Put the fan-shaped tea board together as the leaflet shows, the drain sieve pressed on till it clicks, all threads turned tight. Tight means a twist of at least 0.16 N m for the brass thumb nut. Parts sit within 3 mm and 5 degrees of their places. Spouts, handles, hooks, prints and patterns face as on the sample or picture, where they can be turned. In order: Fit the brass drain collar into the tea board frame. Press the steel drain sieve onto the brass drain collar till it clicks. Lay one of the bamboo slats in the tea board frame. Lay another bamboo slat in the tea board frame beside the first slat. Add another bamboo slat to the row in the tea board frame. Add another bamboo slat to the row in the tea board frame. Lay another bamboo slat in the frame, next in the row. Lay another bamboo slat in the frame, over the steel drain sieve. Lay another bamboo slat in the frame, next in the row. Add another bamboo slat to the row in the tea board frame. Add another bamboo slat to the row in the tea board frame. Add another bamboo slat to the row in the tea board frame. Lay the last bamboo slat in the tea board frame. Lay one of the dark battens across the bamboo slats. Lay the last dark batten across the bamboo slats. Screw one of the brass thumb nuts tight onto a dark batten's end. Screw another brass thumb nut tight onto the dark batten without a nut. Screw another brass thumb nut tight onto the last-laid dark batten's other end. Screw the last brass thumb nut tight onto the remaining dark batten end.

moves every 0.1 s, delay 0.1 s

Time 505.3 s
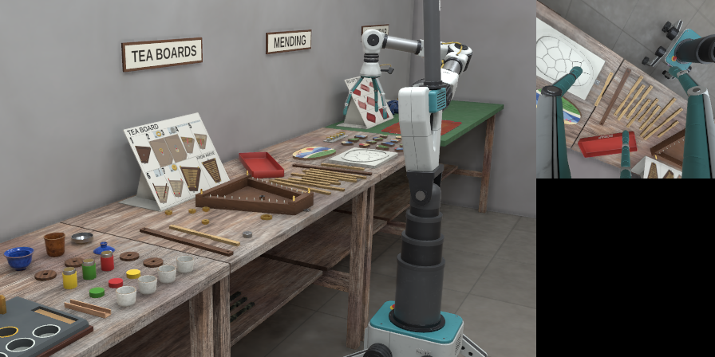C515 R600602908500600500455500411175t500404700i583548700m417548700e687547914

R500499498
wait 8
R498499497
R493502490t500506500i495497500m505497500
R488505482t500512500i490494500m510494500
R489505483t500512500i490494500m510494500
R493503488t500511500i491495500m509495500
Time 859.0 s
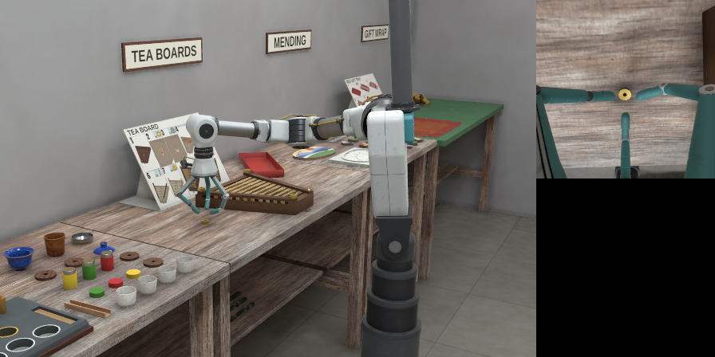C515 R451663745501600501587499548039t500474667i523513667m477513668e529599788

R501504499500500501500
hold
hold
hold
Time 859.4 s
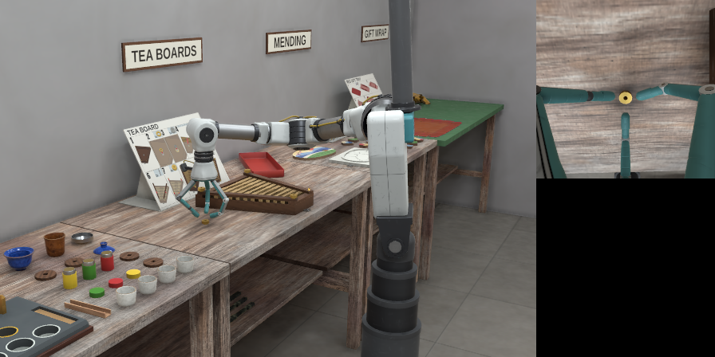C515 R451665745500600501587500549039t500474667i523513667m477513668e529601788

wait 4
R501504498
R501509499
R501512499
R501512499
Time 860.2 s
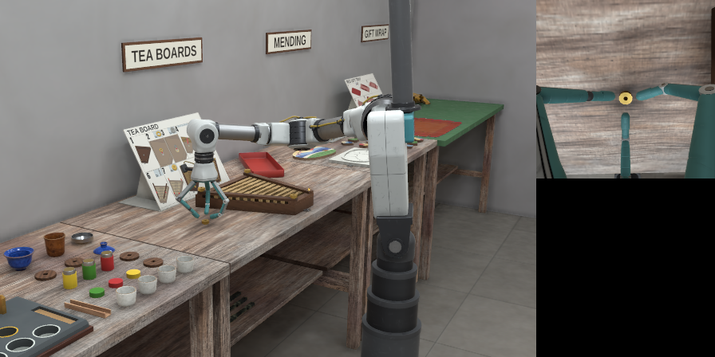C515 R451666745500600501587500549039t500474667i523513667m477513668e529601788

R501510499
R501508499
R501505499
hold
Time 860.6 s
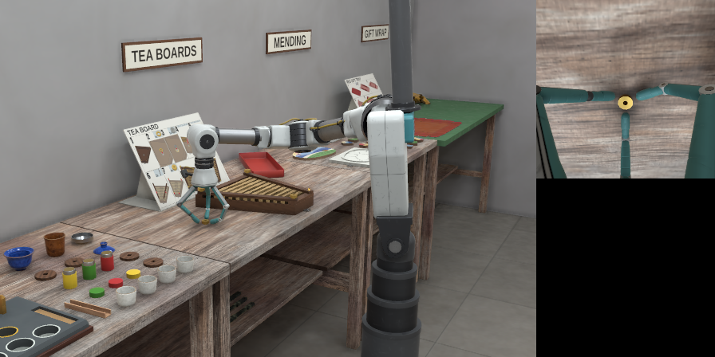C515 R451670745500600501587500549039t500474667i523513667m477513668e530603787

hold
hold
Rt500502500i498499500m503499500
Rt500508500i493496500m507496500
Rt500501500i499499500m501499500
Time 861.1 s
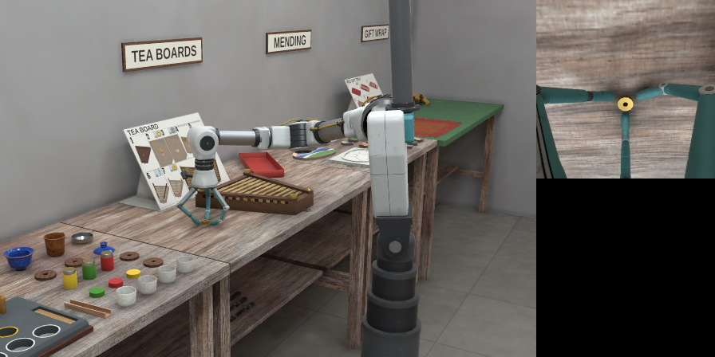C515 R452671745500600501587500549038t500475667i522513667m478513668e530603787

Rt500503499i495497498m504497498
Rt500504500i497498500m504498500
Rt500504501
Rt500504501i497498501m503499501
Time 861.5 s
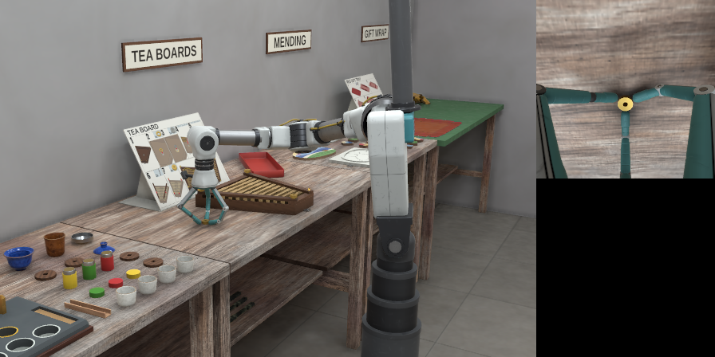C515 R452671745500600501587500549025t500480667i516509666m484509667e530603787

Rt500501499i498499499m502499499
Rt500503497i496498497m504497497
Rt500504497i495497497m506496496
hold
